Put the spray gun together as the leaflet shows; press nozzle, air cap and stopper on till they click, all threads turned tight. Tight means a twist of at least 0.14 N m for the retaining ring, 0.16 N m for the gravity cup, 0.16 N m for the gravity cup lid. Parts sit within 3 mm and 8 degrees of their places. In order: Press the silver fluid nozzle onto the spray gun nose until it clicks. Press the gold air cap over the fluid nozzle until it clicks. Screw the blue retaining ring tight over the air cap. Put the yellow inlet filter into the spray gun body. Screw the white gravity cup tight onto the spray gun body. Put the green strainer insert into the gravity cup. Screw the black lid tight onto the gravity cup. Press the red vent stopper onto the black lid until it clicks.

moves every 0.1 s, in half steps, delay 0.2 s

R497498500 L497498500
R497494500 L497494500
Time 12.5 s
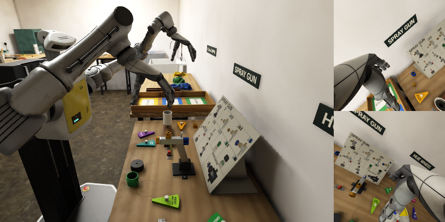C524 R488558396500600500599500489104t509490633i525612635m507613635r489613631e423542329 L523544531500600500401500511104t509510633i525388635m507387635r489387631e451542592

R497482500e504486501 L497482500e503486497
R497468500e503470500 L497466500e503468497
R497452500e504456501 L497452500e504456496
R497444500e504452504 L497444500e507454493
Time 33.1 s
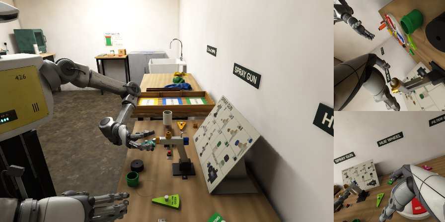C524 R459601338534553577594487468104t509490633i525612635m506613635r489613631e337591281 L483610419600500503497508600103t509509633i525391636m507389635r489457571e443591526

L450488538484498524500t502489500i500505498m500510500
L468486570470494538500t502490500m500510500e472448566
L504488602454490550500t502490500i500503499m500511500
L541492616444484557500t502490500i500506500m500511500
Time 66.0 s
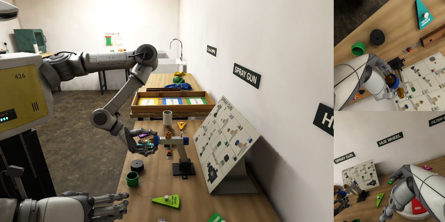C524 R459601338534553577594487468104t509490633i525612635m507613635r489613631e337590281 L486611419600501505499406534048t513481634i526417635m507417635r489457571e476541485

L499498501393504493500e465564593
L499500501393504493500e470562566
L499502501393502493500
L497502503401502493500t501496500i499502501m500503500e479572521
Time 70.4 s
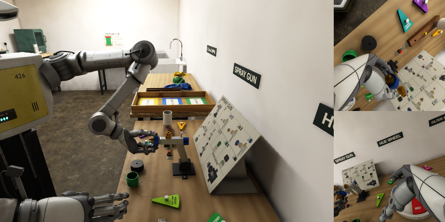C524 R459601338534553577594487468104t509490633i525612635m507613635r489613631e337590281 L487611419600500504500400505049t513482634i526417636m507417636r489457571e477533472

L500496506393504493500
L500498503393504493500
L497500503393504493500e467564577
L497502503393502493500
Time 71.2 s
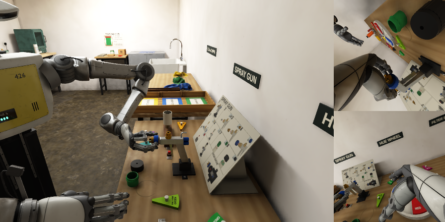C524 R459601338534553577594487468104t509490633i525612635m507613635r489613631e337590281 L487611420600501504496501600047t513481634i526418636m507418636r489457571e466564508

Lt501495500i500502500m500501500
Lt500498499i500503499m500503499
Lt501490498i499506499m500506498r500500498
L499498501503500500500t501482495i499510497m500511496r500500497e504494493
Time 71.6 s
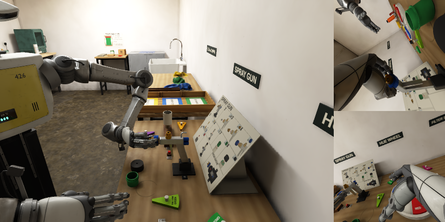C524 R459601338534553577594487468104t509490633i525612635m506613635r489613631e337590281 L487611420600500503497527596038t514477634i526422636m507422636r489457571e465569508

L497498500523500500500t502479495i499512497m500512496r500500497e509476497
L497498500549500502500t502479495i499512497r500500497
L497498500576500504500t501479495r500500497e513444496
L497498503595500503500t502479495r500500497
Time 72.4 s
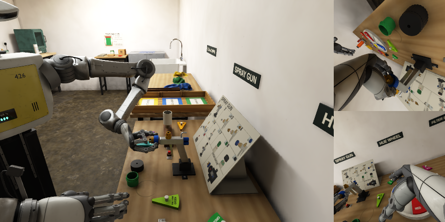C524 R459601338534553577594487468104t509490633i525612635m507613635r489613631e337590281 L487611419600499503497443582035t514475634i526424635m507424635r489456564e470551502

L497498500607498504500t502479495r500499498e531444383
L496498501605498504500t502478495
L497498500606498503500t502478495r500499499e514458363
L497498500607496504500t502478494r500498499
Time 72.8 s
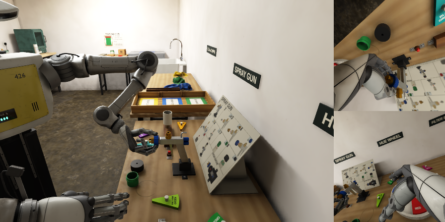C524 R459601338534553577594487468104t509490633i525612635m506613635r489613631e337590281 L487611419600499502499401510035t514476634i526425635m507425635r489455561e476540480

L497498500607496504500t502478494i498510498
L497498500605496504500t501482496i499508499m500508498r500499500e481472348
L497498500589498502500t500493499i500503499m500503499r500501500e465458341
L497496500571496501500t500499500i500499500m500499500
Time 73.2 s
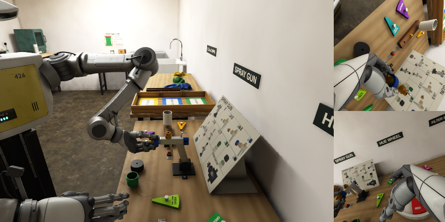C524 R459601338534553577594487468104t509490633i525612635m506613635r489613631e337590281 L487611419600500502501416446036t514477634i526425635m507425635r489453560e476534452

L497496500542496500500t500501500r500501500e480496433
Li500499500m500500499
Lt500501500m500500499
Lt500502500i500498500m500498500
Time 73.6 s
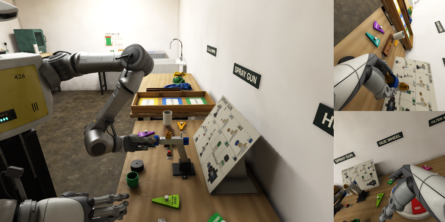C524 R459601338534553577594487468104t509490633i525612635m507613635r489613631e337590281 L487611419600500503502440420039t514478634i526423636m507422636r489454560e471530435

Lt499505500i500496500m500494500r500501503
Lt499503500i500496500m500494500r500501506
Lm500497500r500503507
L499500501493500499500r500501506
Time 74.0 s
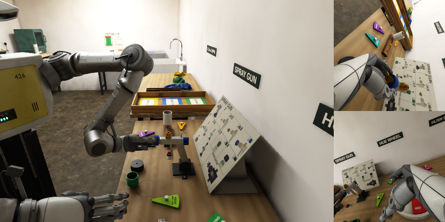C524 R459601338534553577594487468104t509490633i525612635m506613635r489613631e337590281 L487611419600500503503439421047t513481634i526419635m507417635r489455563e471530435

L500500503470500498500i499499500r500501505
L500500503443502499500
L499498504417502498500r500500502
L499498504400502497500
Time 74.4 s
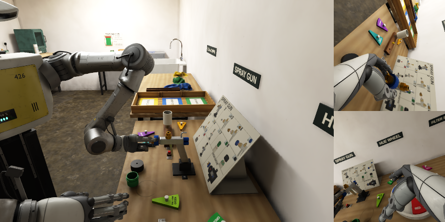C524 R459601338534553577594487468104t509490633i525612635m506613635r489613631e337590281 L487611419600500503502424435048t513482634i525418635m507417635r489457570e473529441

L499500504394502497500r500500501
L500500503394502497500e512534647
L500500503394502497500e500564657
L499498504393502496500e487586667
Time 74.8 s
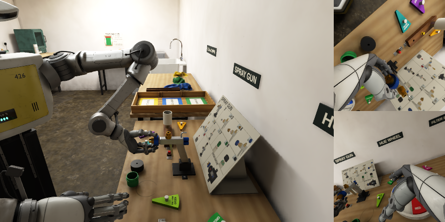C524 R459601338534553577594487468104t509490633i525612635m507613635r489613631e337590281 L487611419600500504500401511048t513482634i525418635m507417635r489457571e477532467

L499498504391502494500
L499498504393502493500
L499498501394504495500
L499500501394504495500
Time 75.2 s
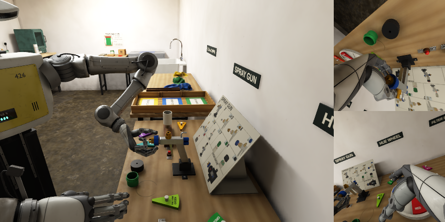C524 R459601338534553577594487468104t509490633i525612635m507613635r489613631e337590281 L487611419600501505497430571048t513482634i525418635m507417635r489457571e473548496

L497500503393504493500e470570552
L497502503398502493500t501497500i500502500m500502500
L499502501414502495500t501494500i500505500m500505500e484564504
L499500501436502495500m500505500
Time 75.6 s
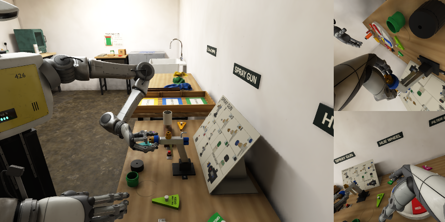C524 R459601338534553577594487468104t509490633i525612635m506613635r489613631e337590281 L487611419600501504496497600048t513481634i525418635m507417635r489457571e466562508

L497498500465502495500t501495500i500505500m500505500
Lt500501500i500505500m500505500
Lt500494499i500502499m500502499r500500499
Lt501486497i499506499m500505498r500500497
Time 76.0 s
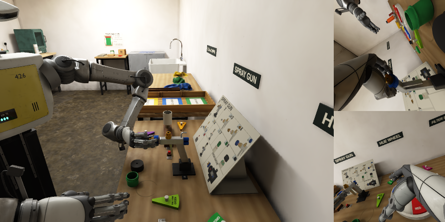C524 R459601338534553577594487468104t509490633i525612635m507613635r489613631e337590281 L487611419600500503497527596039t514477634i525423636m507422636r489457571e465568508

L499500501508500500500t502477495i499509498m500508497
L497498500530500502500t502478494m500509497r500500497
L497498500558500502500t502478494i499511497m500510497r500500497e511454497
L499498499583500502500t502478494r500500497
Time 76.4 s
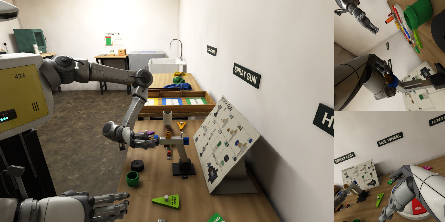C524 R459601338534553577594487468104t509490633i525612635m507613635r489613631e337590281 L487611419600500503497518598036t514475634i525424635m507423635r489457568e465567509

L499498499599500504500t502479495m500511497r500500497e520434475
L497498500605498504500t502478494i499510498m500510497r500499497
L497498500607498504500t502478494r500499497e533436434
L497500500607500504500t502478494r500499497
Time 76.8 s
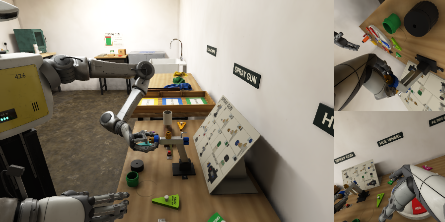C524 R459601338534553577594487468104t509490633i525612635m507613635r489613631e337590281 L487611419600499503497454589035t514475634i526424635m507424635r489457565e469554505

L497498500607500504500t502478494e535438393
L497498500607498504500t502477494r500499498
L497498500607496504500t502477494
L497500500607496504500t502478494r500498499
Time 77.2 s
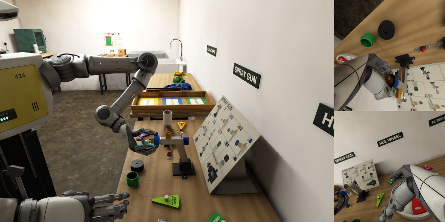C524 R459601338534553577594487468104t509490633i525612635m507613635r489613631e337590281 L487611419600499502499405532035t514476634i526424635m507424635r489455561e476542485

L497498500607496504500t502477494e502472359
L497498500606498503500t502477494
L496500499600498503500t501485497i499506499m500506498e478468346
L496498499586496502500t500497500i500501500m500501500e465456344
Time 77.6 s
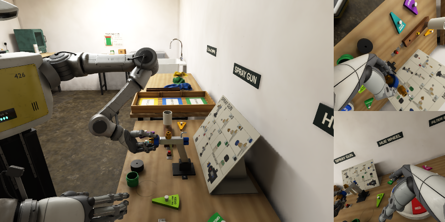C524 R459601338534553577594487468104t509490633i525612635m506613635r489613631e337590281 L487611419600500502500410457035t514476634i526425635m507424635r489453560e477536458

L496498499565496501500t500500499i500499500m500499500r500501500e462468372
L499498499534498500500t500501500m500499500
L499498501511498500500i500500499
Lt500501500i500500499m500500499
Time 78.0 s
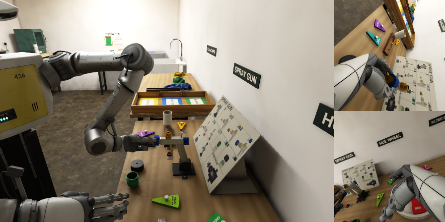C524 R459601338534553577594487468104t509490633i525612635m506613635r489613631e337590281 L487611419600500502501440420039t514477634i526422636m507422635r489454561e471529434

L499498501t499503500i500497500m500497500
Lt499504500i499495501m500495500r500501504
L497498500497500500500t500503500m500495500r500501506
L499500501477500500500m500497500r500501506
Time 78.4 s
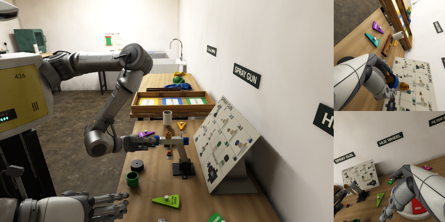C524 R459601338534553577594487468104t509490633i525612635m507613635r489613631e337590281 L487611419600500503502440420045t514480634i526420635m507420635r489455561e471529433

L500500503453500498500r500501506
L500500506425500498500m500501500r500501505
L500498506405500497500
L499498504395500496500
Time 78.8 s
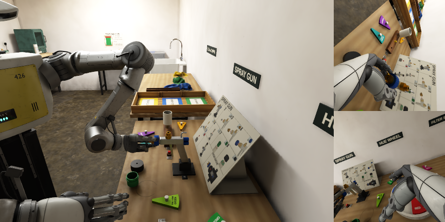C524 R459601338534553577594487468104t509490633i525612635m506613635r489613631e337590281 L487611419600500503501414449048t513481634i525418636m507417635r490456570e473528443

L499500501394502497500e517528643
L499500501393502496500e509560661
L500498503393502496500e495586675
L500498506393502493500
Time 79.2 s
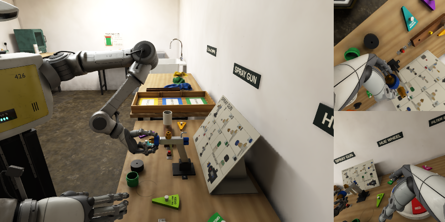C524 R459601338534553577594487468104t509490633i525612635m507613635r489613631e337590281 L487611419600500504500401513048t513482634i525417636m507418635r489457571e477533471

L500498506393502493500
L499498504393504493500
L497500503393504493500e467566583
L497500503393504493500
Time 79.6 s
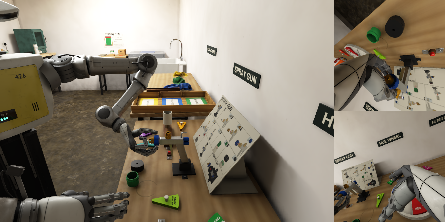C524 R459601338534553577594487468104t509490633i525612635m507613635r489613631e337590281 L487611419600501505496446584048t513482634i525417636m507418635r489457571e472549499

L499502501395504493500t500499500i500502499e476570532
L499502501408502495500t501496500i500506499m500504500
L497500500425502495500t501495500
L497500500453502495500i500504500m500505500
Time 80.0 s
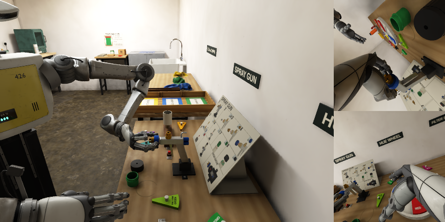C524 R459601338534553577594487468104t509490633i525612635m507613635r489613631e337590281 L487611419600501504496506600046t513481634i525420635m507418635r489457571e466563507

L497500503480500497500t501496500i500503500m500505500
Lt500501500i500499500
L497500500500500500500t500494499i500502500m500502499
Lt501486497i499507499m499506498r500500497e506494494
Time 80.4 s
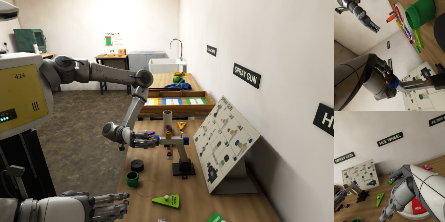C524 R459601338534553577594487468104t509490633i525612635m507613635r489613631e337590281 L487611419600500504497527596039t514478634i526422635m507423636r489457571e465568508

L499500501520500500500t501481496i499509498m499508497
L499498501547500502500t501483496i499507498r500500497
L497498500575500502500t501482496i499509498m500509497r500500497e514442497
L497498500595500503500t501481495i499510498m500510497r500500497
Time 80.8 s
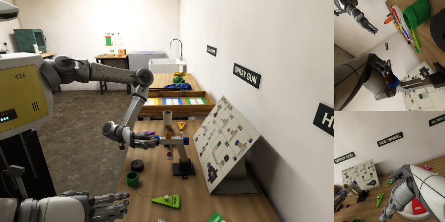C524 R459601338534553577594487468104t509490633i525612635m506613635r489613631e337590281 L487611419600500503497512599036t514476634i525424635m506424635r490456568e466564508

L499498499605500504500t501479495i499511498m500511497r500500497e524430462
L497498500606498505500t502476494i499512498m500512497r500499497
L497498500606498505500t502475493r500499497e532438421
L497498500607500504500t501475493m500511496r500499497
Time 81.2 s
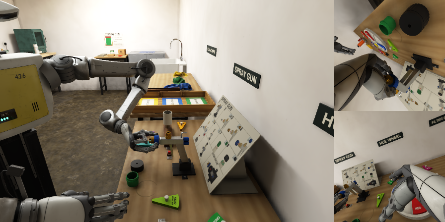C524 R459601338534553577594487468104t509490633i525612635m506613635r489613631e337590281 L487611419600499503497437577035t514476634i526424635m506424635r489456564e471551501

Re501502501 L497498500607500504500t501475493e530440384
L497498500607498504500t501475493r500499498
L499498499606496503500t501476493
L499498499606496503500t501476494r499498499
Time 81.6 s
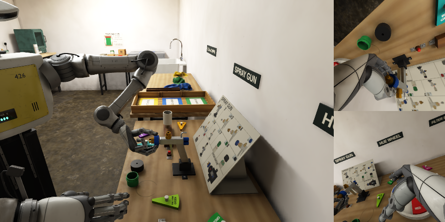C524 R459601338534553577594487468104t509490633i525612635m506613635r489613631e337590281 L487611419600499502499401512035t514476634i526425635m506425635r489455561e476539480

L497498500607496504500t501477494i499510497m500510497
L497498500607496504500t501477494m500509497e485480356
L497498500595498503500t501477494i499511497e471466350
L497498500575498502500t501477494e463466365
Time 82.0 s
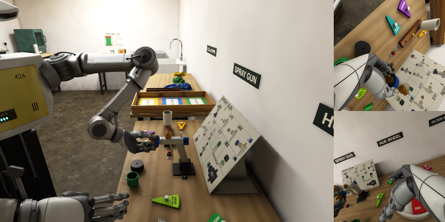C524 R459601338534553577594487468104t509490633i525612635m506613635r489613631e337590281 L487611419600500502501415448035t514476634i526424635m506426635r489453560e476534452

L497494503545496501500t500477494i498513497
L497494506518496499500t500478494i499515497
Lt500479494i499517496m501508497
Lt499479494
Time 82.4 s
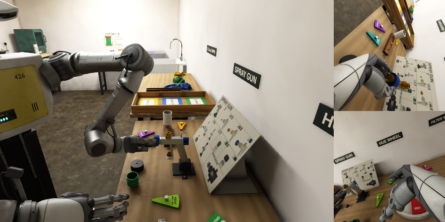C524 R459601337534553578594487468104t509490633i525612635m506613635r489613631e336590281 L487612418600501503502439421034t515473634i525421635m505427634r489453560e471530434

L499492507t499479494
Lt499479494i499516496
Lt499479494
Lt498479494
Lt498482495i500514497m501506498
L499494504501500499500t499493498i500506499m501502499
L500498503500500500500t500501500i500499500m500499500
hold
L499498501i500499500m500499500
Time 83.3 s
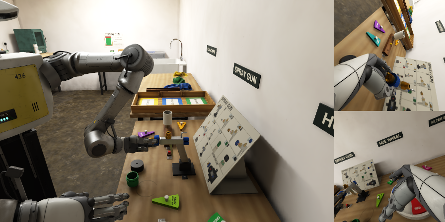C524 R459601338534553577594487468104t509490633i525612635m506613635r489613631e336589281 L487612418600501503503439421035t515474634i525421635m505427634r489453560e471530434

L486498500t500499500i500499500m500499500
L470500498t500500501i501501500m502499501r501503508e489496472
L451504495498500513500i501505500r501503511e489488474
L439510492498500530500e494486491
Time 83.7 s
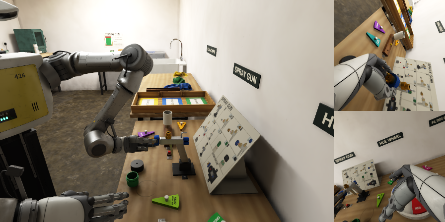C524 R459601338534553577594487468104t509490633i525612635m506613635r489613631e337590281 L484612418600501503503439421039t514476634i525420636m505424635r489454562e470530432

L438518496497498554500i500505500
L446526505493498573500i500505500
L464528524488496585500t501491498i500503499m500504498
L484526544485492590500t501497500i500501500m500502500
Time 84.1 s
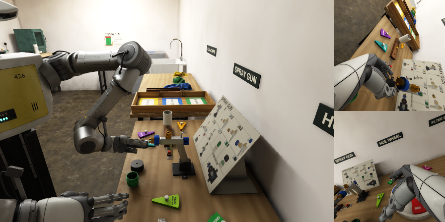C524 R459601338534553577594487468104t509490633i525612635m507613635r489613631e337590281 L473616417596527503520441422036t514477635i525425636m507424636r489456571e471525437

L508522571482486590500t501495500i500502500m500504500
L527518594481482586500t500495499i500503500m500502500
L544514611482478576500t500499500i500501500m500501500
L555508619484476563500t500499500i500501500m500501500
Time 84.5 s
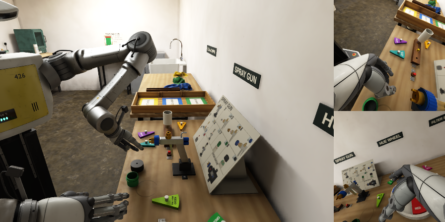C524 R459601338534553577594487468104t509490633i525612635m506613635r489613631e337590281 L470623428562579503558458430028t515472634i525428635m507427635r489456571e474519473

L561504620488476551500t500492498i500504499m500504499r500500499
L562504618492478541500t500499500i501500500m500502500r500501500e474512587
L564502617495478532500t500501500i500499500e480512559
L565500615497478525500r500500501e482514548
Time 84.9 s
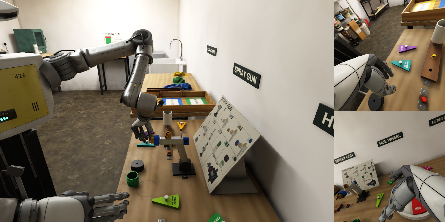C524 R459601338534553577594487468104t509490633i525612635m507613635r489613631e337590281 L481626455519598500584484447018t516465633i526432635m507430635r489456571e468519501

L567504614498480518500e490520532
L567506611500480514500e497522517
L557514598501482510500
L546522578503486506500
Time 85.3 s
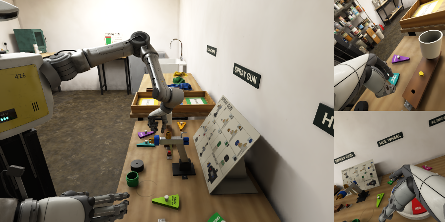C524 R459601338534553577594487468104t509490633i525612635m506613635r489613631e337590281 L493627476504600499591496460024t515469634i525430635m507430635r489456571e464522510

L528526548
L512526521503498500500
L503518503
L499508499
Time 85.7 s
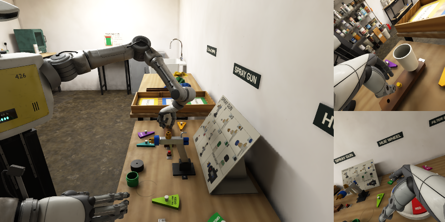C524 R459601338534554577594487468104t509490633i525612635m507613635r489613631e337590281 L501633490499600499595500468024t515469634i525430635m507430635r489456572e465528511

hold
L496498499501500499500
hold
hold
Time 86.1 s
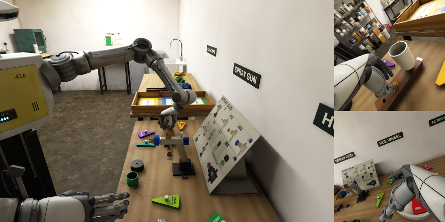C524 R459601338534553577594487468104t509490633i525612635m506613635r489613631e337590281 L501634490500600499595500468024t515469634i525430635m507430635r489456572e466529510

hold
hold
hold
L499496499
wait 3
L496506499
L497516497t500499500i500501500m500501500
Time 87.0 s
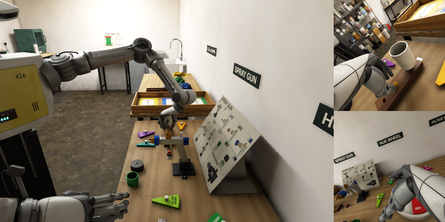C524 R459601338534553577594487468104t509490633i525612635m507613635r489613631e337590281 L502634490500600500595500468024t515469634i525430635m507430635r489456572e466529510

L499522499t501496500i500504500m500505500
L497524500
L497520500t501496500i500504500m500505500
L497514500t500497500i500504500m500505500
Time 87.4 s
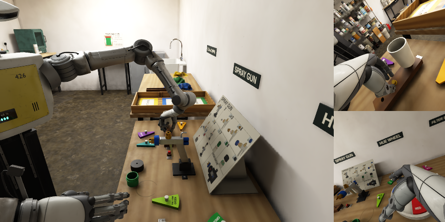C524 R459601338534553577594487468104t509490633i525612635m507613635r489613631e337590281 L501638489500600500595500468017t516466634i525433635m507434635r489456572e467531509

Lt500497500i500504500m500505500
Lt500497500i500504500m500505500
Lt500497500i500505500m500505500
Lt500497500i500505500m500505500
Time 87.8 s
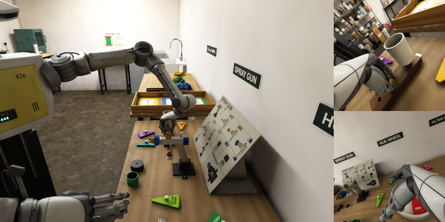C524 R459601338534553577594487468104t509490633i525612635m507613635r489613631e337590281 L501640489500600500595500468009t516463634i526437635m507439635r489456572e467533508

L497496500t500499500i500501500m500501500
L497484500t500495499i499501499m500501499r500500499e500488494
L497470500t501490497i499503498m500502498r500500497
L497460497t501489496i499505498m500504497
